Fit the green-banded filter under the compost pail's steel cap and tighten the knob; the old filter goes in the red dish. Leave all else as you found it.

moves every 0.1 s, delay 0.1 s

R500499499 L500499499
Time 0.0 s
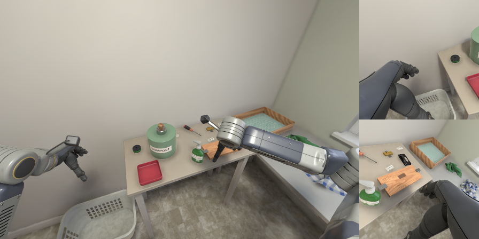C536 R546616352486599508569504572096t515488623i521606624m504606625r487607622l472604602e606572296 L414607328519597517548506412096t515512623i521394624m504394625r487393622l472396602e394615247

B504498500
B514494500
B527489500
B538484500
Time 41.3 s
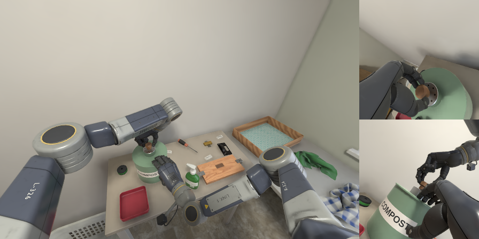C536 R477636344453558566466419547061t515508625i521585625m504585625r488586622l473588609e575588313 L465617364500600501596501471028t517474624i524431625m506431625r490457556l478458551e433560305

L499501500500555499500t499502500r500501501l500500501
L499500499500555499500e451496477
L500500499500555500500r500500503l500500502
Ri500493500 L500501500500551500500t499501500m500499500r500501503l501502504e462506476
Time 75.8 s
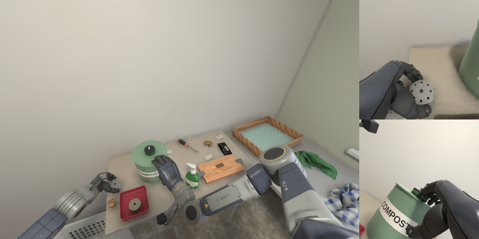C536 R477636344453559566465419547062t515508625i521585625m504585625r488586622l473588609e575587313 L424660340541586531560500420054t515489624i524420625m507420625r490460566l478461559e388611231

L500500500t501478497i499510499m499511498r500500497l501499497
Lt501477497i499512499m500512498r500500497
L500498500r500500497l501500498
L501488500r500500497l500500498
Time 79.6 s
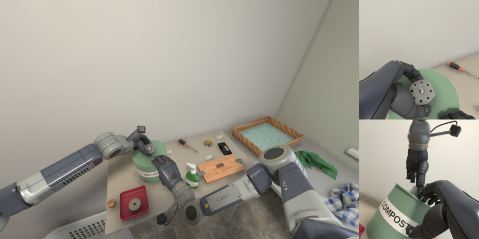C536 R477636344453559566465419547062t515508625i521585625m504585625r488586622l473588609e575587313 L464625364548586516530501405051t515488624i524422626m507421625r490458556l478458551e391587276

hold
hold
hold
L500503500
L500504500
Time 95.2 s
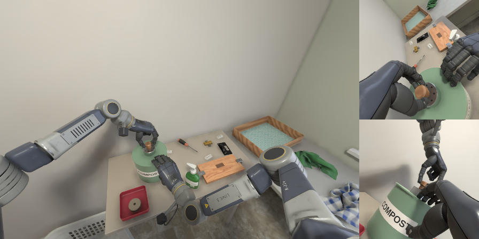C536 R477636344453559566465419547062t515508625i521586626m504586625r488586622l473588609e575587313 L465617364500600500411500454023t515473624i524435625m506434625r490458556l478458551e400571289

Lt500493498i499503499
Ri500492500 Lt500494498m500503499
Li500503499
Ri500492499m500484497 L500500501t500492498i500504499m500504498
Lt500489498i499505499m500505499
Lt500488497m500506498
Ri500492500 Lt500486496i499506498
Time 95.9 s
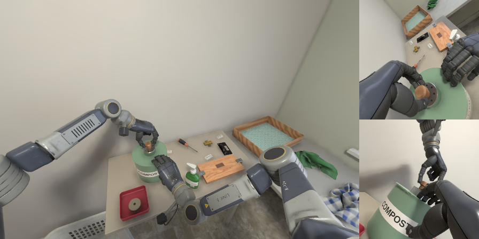C536 R477636344453559566465419547063t515508625i521586625m504586625r488586622l473588609e575587313 L465617365500600500411500454023t515473624i524435625m507434625r489457556l478458551e400571290

L500500500t500488497
Ri499491500m500483498 L500500500500499500500t500496499i500502499m500502499
L500500500500495500500t500501500i500499500m500499500
Ri500491500m500483497 L500500500500482501500t500502500i500498500m500498500
L500500500500469501500t500503500i500497500m500497500
Rm501483497 L500500499500463500500t500503500i500497500m500497500e492474494
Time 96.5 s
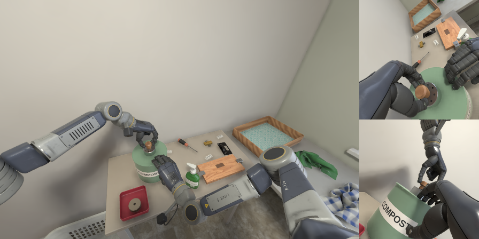C536 R477636344453559566465419547062t515508625i521586625m503586625r488586622l473588609e575587313 L465617365499600500426499433028t515475624i524433625m507431625r489457556l478458551e398567287

Ri500491500 L500500499500462500500t500502500
L501500499500461499500i500498500r500501502l500501501e504476502
L502500500500460499500i500498500m500499500r500500504l501502505
Ri500491500 L501499500500459500500r500501505l500501503
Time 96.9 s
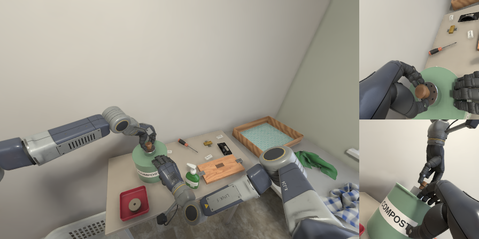C536 R477636344453558566466419547062t515508625i521586625m504586625r488586622l473588609e575587313 L465617364500600499468499405032t515477624i524430625m507429625r490458557l478459552e397558287

Rm500483498 L500499500500457500500r501503504l501501505
L500500501500452500500r501502504l501501504e533491521
L500500501500447500500r500501504
L501500500500445501500l500501502e549500525
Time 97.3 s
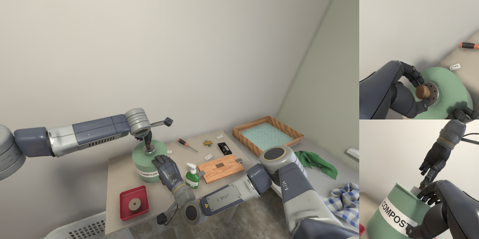C536 R477636344453559566466419547062t515508625i521585625m504586625r488586622l473588609e575587313 L465617365500600500535499406033t515477624i524429625m507429625r490460563l479461558e407553294

L501501499500444501500r500500502l500500502
Ri500491500 L500500499500444500500e553509519
L500501499499445500500r500500501
L500501499499450500500
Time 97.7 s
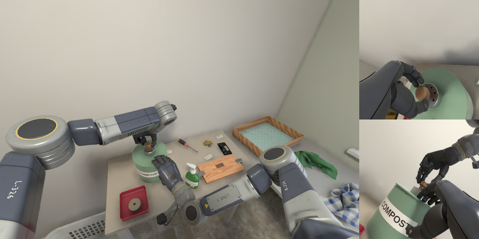C536 R476636344453558566466419547062t515508625i521585625m504586625r488586622l473588609e575588313 L464616365500600500593500463033t515477624i524429625m507429625r490460565l478461560e428554303

L501501499500455500500m499501500
Rm501482498 L500501499500469500500t500496500i500504500m499505500
L500501498499489500500
L498500499500511500500i500504500m500504500e487495499
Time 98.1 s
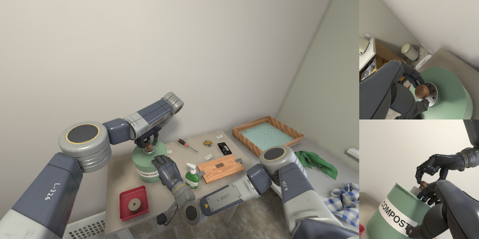C536 R476636344452558566466419547062t515508625i521585625m504586625r488586622l473588609e575587313 L465617364500600499598500518027t515475624i524432625m506432625r490460566l478461560e448561306

Rm500482497 L498500500500530500500t500501500i500499500m501500500
L498500501500542500500t501495499i499502500m500502499r500500499l500500499e459485495
L499500500500550499500t501488497i499505499m500505498r500500497l501500497
L499500499500554499500t501482495i499508498m499508497
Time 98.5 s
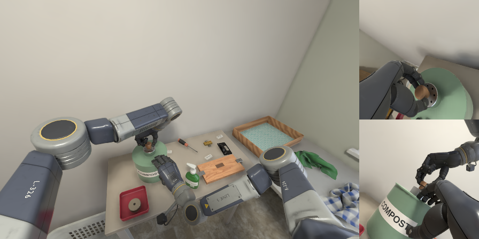C536 R476636344452558566466419547062t515508625i521585625m504585625r488586622l473588609e575588313 L465617365500600500592500461025t516473624i523434625m506433625r490460565l479461559e431555304

Rm500483497 L499500499500555500500r500500497l501499497e449489482
Ri499491499 L498500500500555500500i499507498m500509497r500500497l501500497
L498500500499555499500t500484496l500500498e452499476
L499500500500553499500r500500497l500500498
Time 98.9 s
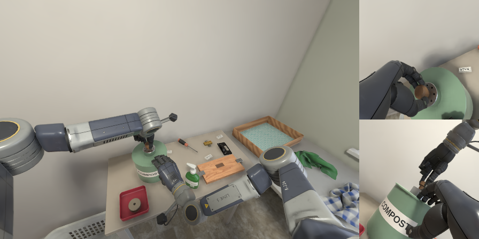C536 R476636344452558566466419547061t515508625i521585625m504585625r488586622l473588609e575588313 L465617364499600499533499405023t516472624i524434625m506434625r490460561l479460555e409553295

L499500501500547499500l500500498e468504479
Ri500492500 L499500501500542499500r500499497l500499498
L499500501500540499500e481515487
L499500501500539499500
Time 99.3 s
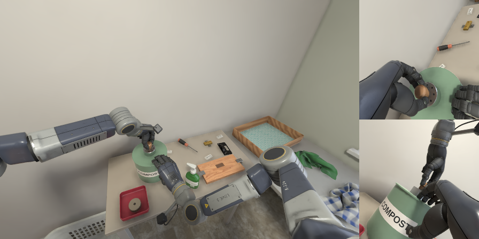C536 R477636344453558566466419547061t515508625i521585625m504585625r488586622l473588609e575587313 L465617364499600499474499403023t516472624i524434625m506434625r490460558l479460553e400554289

L499500502500538499500t499484495r500499499l500499498
L499500502500539499500
Ri500492500 L499500502500540499500
L499500501501534499500t499490497i499504499m500505498
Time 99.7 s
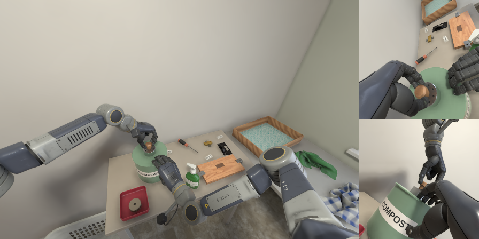C536 R477636344453558566466419547062t515508625i521585625m504585625r488586622l473588609e575588313 L465617364499600499425499434023t516472624i524434625m506434625r490458557l478459551e397566287

Lt500498500i500501500m500501500l500500501
L500500501500496500500t500501500i500499500m500499500
L500500501499477501500t500502500i500497500m500497500
L499500500500465501500t500502500i500497500m500497500e489479492
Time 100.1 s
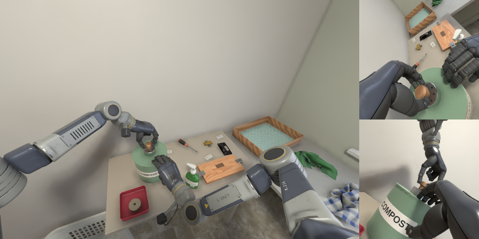C536 R477636344453558566466419547062t515508625i521585625m504585625r488586622l473588609e575588313 L465617365500600500417500445026t517474624i524433625m506433625r490458557l478459552e399571289

L500500500500461500500
L501500500500462499500
L501500500500462500500t500501500m500499500r500501502l500501501
Ri500492501 L501500499500460500500t499501500i500499500m500499500l501502503
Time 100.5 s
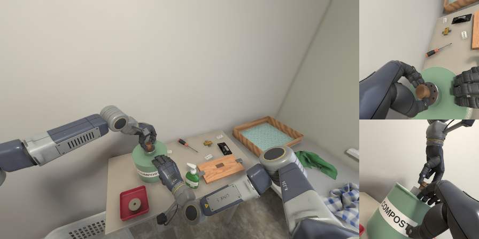C536 R477636344453558566466419547062t515508625i521585625m504585625r488586622l473588609e575588313 L465617365500600500459499409030t517476624i524431625m506430625r490458557l478459552e397561287

Rm501484498 L501500500500458500500t499502500m500499500r500501506l500501502
L500500500500455500500i500499500l501502503
L500499501500450500500t499501500i500499500r500501503l501502503e537493523
Ri500492500 L500500501500446500500r500500502
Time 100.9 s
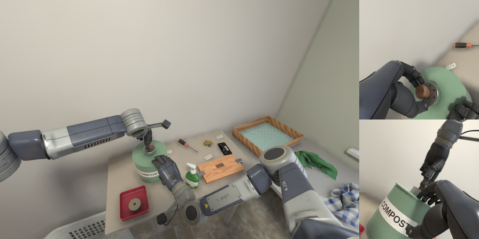C536 R477636344453558566466419547062t515508625i521586626m504586625r488586622l473588609e575588313 L465617365500600499533499406033t516478624i524430625m506429625r491460563l479462556e409553295

Ri500492499 L501500500500444500500r500500502l500500502e550502524
L500501499500444500500
Rm500483497 L500501499499444501500r499500502
L500501499499446500500l500499501e555514514
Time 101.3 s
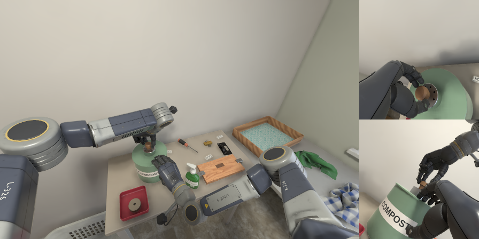C536 R477636344453558566466419547062t515508625i521585625m504586625r488586622l473588609e575588313 L464617365500600500588500452033t515478624i524429625m506429625r491460565l479462558e424555302

L501501499500452500500
L500500498500459500500t500496500i500503500m500504500l500499501
L500501498499477500500i500504500
L499501499500498500500t500496500m500505500
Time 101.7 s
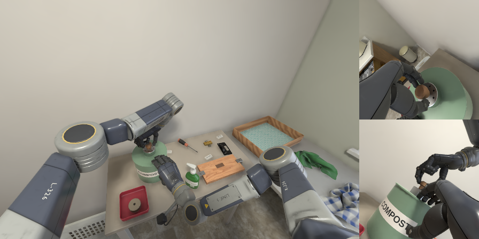C536 R476636344453558566466419547062t515508625i521585625m504585625r488586622l473588609e575588313 L465617364500600500599500517030t515476624i524431625m506431625r490460566l478461559e445561306

L498500500500520500500t499500500i500499500m500501500e480493500
L499500500500536500500t500494499i499501500m500502499r500500499l501500499
L499500500500545500500t501488497i499504499m500505498r500500497l501500497e455487493
L499500500500551499500t501483495i499507498m500507497
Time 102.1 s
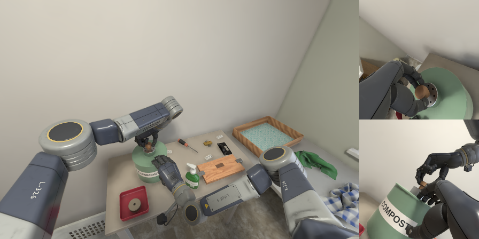C536 R476636344453558566466419547062t515508625i521585625m504585625r488586622l473588609e575588313 L465617365500600500598500481025t515473624i523432625m506433625r490460566l479461559e439559306

L498500500500554500500m500508497r500500497l501500497e448487484
Ri499492500 L498500500500555500500t501484495i499507498m500509497r500500497
L499499500499555500500l500499498e451494477
L499500501500555499500r500500497l500500498
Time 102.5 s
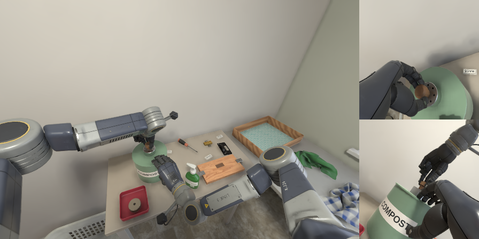C536 R477636344453558566466419547062t515508625i521585625m504585625r488586622l473588609e575587313 L465617364499600499544500410023t516472624i523434624m506434624r490460561l479460555e412553297

L499500501500551499500l500500498e460506476
L499499501500545499500t500484496r500499497l500499498e471504480
L500499501500541499500
L500499501500540499500e484517489
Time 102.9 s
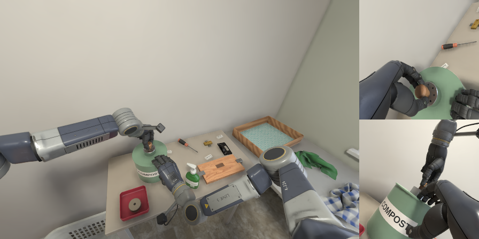C536 R477636344453558566466419547062t515508625i521585625m504585625r488586622l473588609e575587313 L465617364499600499476499403023t516472624i523434624m506434625r490460558l478459552e399556288

L500499501500539499500t499484495r500499498l500499499
L500500501500538499500
L500500501500539499500
L500499501501540500500r500498499l500500499
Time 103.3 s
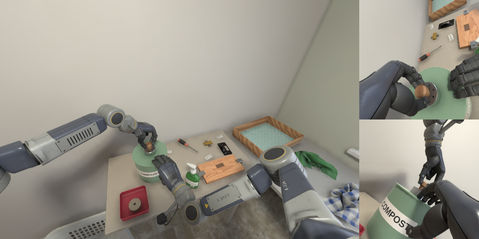C536 R477636344453558566466419547062t515508625i521585625m504585625r488586622l473588609e575587313 L465617365500600499432499427023t516472624i523434624m506434625r490459557l478458551e397564287

Ri500493500m501484498 L500500500501529500500
L500500500500513500500
hold
hold
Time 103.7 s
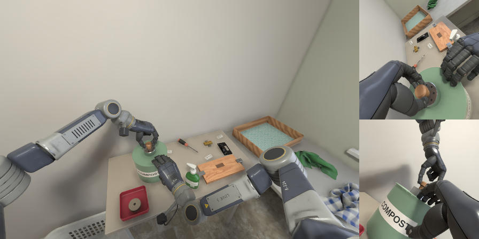C536 R477636344453558566466419547062t515508625i521585625m504585625r488586622l473588609e575587313 L465617365500600499411500454023t516472624i523434624m506434625r490457556l478458551e401572290

Ri500492500 L500499500500498500500t499485496i500506499m500507498
L500499500500494500500t500493498i500503499m500503499
L500500500500480501500t500501500i500499500m500500499
L500500500500466501500t500502500i499498500m500499500
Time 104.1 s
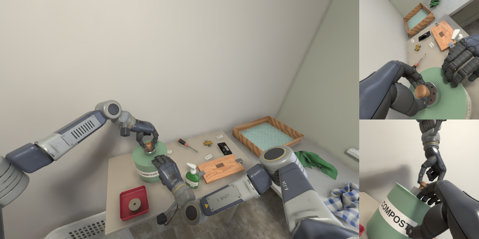C536 R477636344453558566466419547062t515508625i521585625m504586625r488586622l473588609e575588313 L465617365500600499419499442024t515473624i524433625m507433625r490457556l478458551e399570288

L499499500501461500500t500503500i499497500m500497500e490474492
L500500499500461500500
L501500499500462500500e505481504
L501500500500460500500
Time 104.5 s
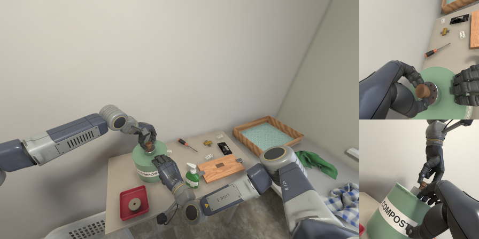C536 R477636344453558566466419547062t515508625i521585625m504586625r488586622l473588609e575588313 L465617365499600499457499410030t515476624i523431625m507431625r490457556l478458551e397561287

L500501500500458500500t500501500i501500500m500499500r500502504l501501504e518484513
Rm500484498 L501500500500456500500i501499500m500498500r500501504l500501503
L501499501500451500500i501499501r500502507l501502505e535491522
R500509499m500483497 L500500501500447500500t500501501i500499501l500501503
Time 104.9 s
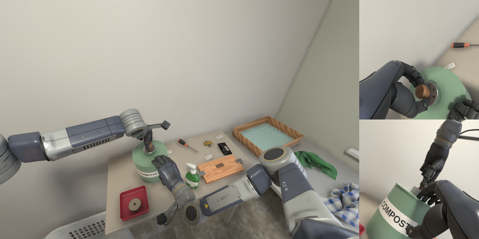C536 R477636344453558566466419547062t515508625i521586625m504586625r488586622l473588609e575588313 L465617365500600499520499402032t515476624i524430625m507429625r490458559l478459554e404556292

L500500500500445500500r500500503l500500503e549499524
L500500499500444500500t500501500i500499500r500500502l500500503
L501499500500444501500r500500502l501500502
L501501499499446501500e557513515
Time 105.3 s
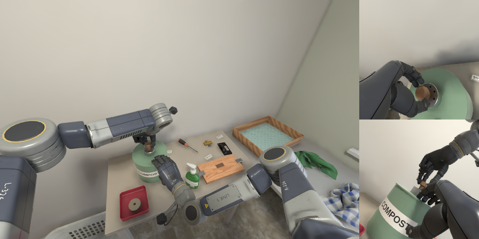C536 R476636344453559566466419547062t515508625i521585625m504585625r488586622l473588609e575588313 L465617365500600501585500448034t515478625i524429625m507429625r490459564l478460558e423555302

L501502498499450500500r500500502l500500501
L500501498500456500500t500498500i500503500m500502500l500501501
L500501498500473500500t500496500i500505500m500504500
L499500499500494500500t500496500i500505500
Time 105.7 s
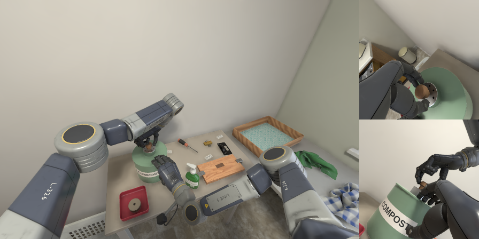C536 R476636344453559566466419547062t515508625i521585625m504585625r488586622l473588609e575587313 L465617364500600500598500517030t515476624i524431625m507430625r490459566l478461559e447562306

L498500500500516500500t500496500i500504500m500504500
L499500500500533500500t500498500i500501500m499500500r500500499e467489498
L499500500500544499500t500492498i499504499m500502499r500500497l500499498
Rm500484498 L499500500499550499500t501486496i499506498m500505498l501500497
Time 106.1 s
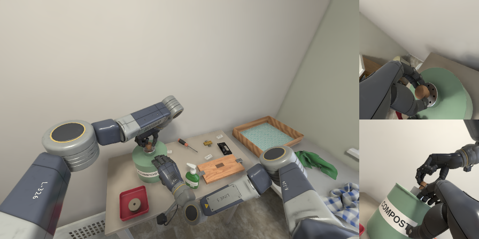C536 R476636344453559566466419547062t515508625i521585625m504585625r488586622l473588609e575587313 L465617365499600500599501485026t515474624i524433626m506432625r490459566l478461559e440559306

L499500500499554500500t501485496i499507498m500506498r500500497l501499497e450488486
L499500500500555500500t501485496i499507498m500507498r500500497l501499497
Ri499492499 L499500500500555499500t501483496i499509498m500508498r500500497e450494478
L499500500500555499500t500483495r500500497l500500498
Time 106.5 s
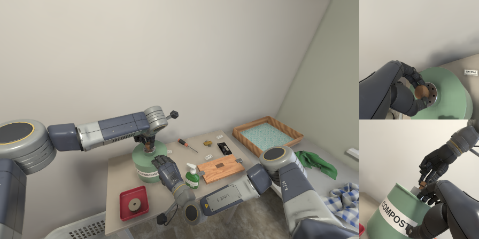C536 R476636344453559566465419547062t515508625i521585625m504585625r488586622l473588609e575588313 L465617365499600499557500418023t516472624i524435625m506433624r490459562l479460555e419555300

L499500500500552499500r500500497l500500498e459506476
L499500500500546499500t500485496i499507498l500500498e469504479
L499500501500542499500t500488497i499506498m499506498r500499497l500499498
L499500501500540499500t500489497l500499498e483515488
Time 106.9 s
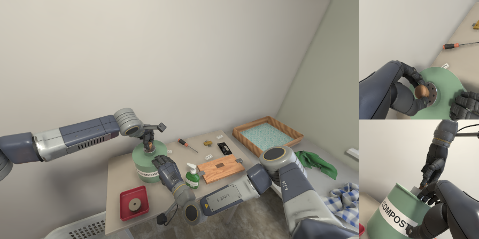C536 R477636344453559566465419547062t515508625i520585625m504585625r488586622l473588609e575587313 L465617364499600499486499401023t516472624i524435625m507433625r490459559l479460553e402555290

Ri500492500 L499500501500539499500t500490497i499505498m500505498
L499500501500538499500i499505499r499499499l500499499
L499500501500539499500t500489497
L500500501500540500500t500485496i499507499m500507498r499499499
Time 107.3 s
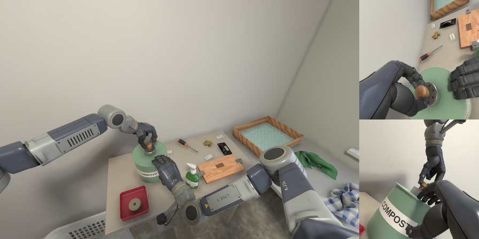C536 R477636344453559566465419547062t515508625i520585625m504585625r488586622l473588609e575588313 L465617364500600499428499431024t516473624i524435625m506433625r490458556l478458551e397567287

Ri501493501 L500500501500531500500t500492498i500504499m500503499
L500500501500513499500t499500500i500500499m499500500r501501500
L500500500500492500500t500502500i500498500m500498500
Ri500492500 L500500500500473501500t500503500i500497500m500497500
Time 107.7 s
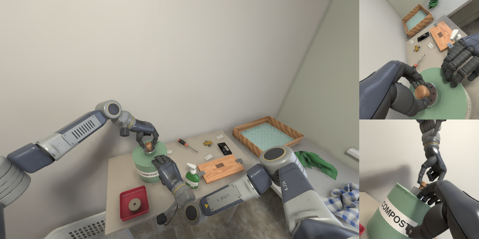C536 R477636344453559566466419547062t515508625i521586626m504586625r488586622l473588609e575588313 L465617364500600499413500451025t516474624i524434625m506433625r490458556l478458551e400572289

L500500500500462501500i500497500m500497500
L500500500501460500500e494474496
L501500500501462500500t500501500i500498500r500500501l500501501
Ri500492499 L501500500500461500500i500498500r500502503l500500503
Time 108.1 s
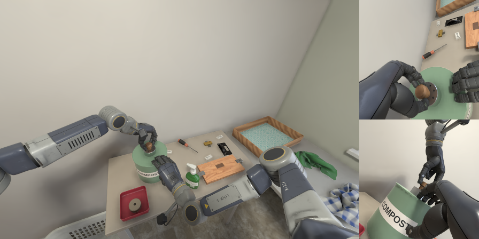C536 R477637344453559566465419547062t515508625i521585626m504585625r488586622l473588609e575588313 L465618365499600500451499413031t516476624i524431625m506430625r491459556l478458551e397565287

L501500500500459500500t499501500m500499500r499501505l500501503
Rm501484497 L500499500500458500500l501502506
L500500500500454500500r500500503
L500500500500448500500i500499500r500500502l500500503e540494524
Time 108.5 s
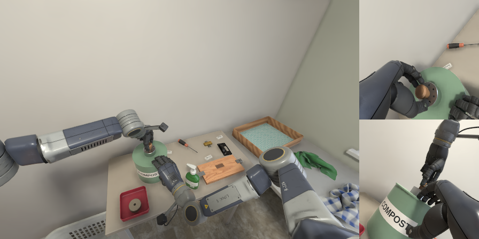C536 R477637344453559566466419547062t515508625i521585625m504585625r488586622l473588609e575588313 L465618365500600499510499401033t515477624i524429625m506429625r490460561l479460556e402558291

L500500500500445500500r500500502l500500502
L501499500500445500500r500500502e551503523
L501500500500444500500r500500502
Rm500484498 L500500499499444501500r500500502l500500501e556510516
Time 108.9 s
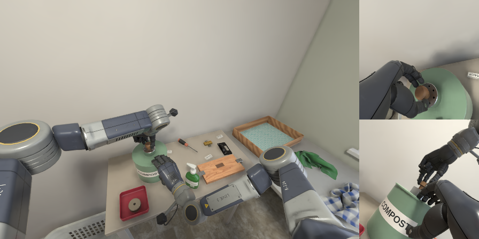C536 R476636344453559566466419547062t515508625i521585625m504585625r488586622l473588609e575587313 L465617365500600500579500439033t515477624i524429625m506429625r490460564l478461559e420556301

L500501498499448500500
L500501499500453500500
L500502498499464500500t500496500i500504500m500504500
Ri499493501
